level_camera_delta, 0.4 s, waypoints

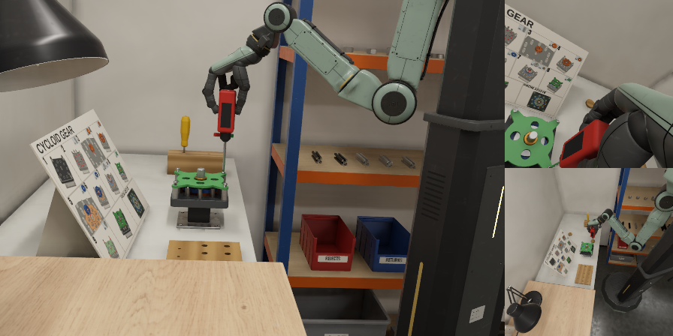R -55 195 1313, 1 100 -1, -95 1 30, 35, tips 12 27 148, 31 79 149, 9 85 150, -13 52 68. Base. Camera 487, 2 26 97, 100 -7 0

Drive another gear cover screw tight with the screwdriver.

R501499501500482499487t514512499i498497500m499493498r500500499 B500500500
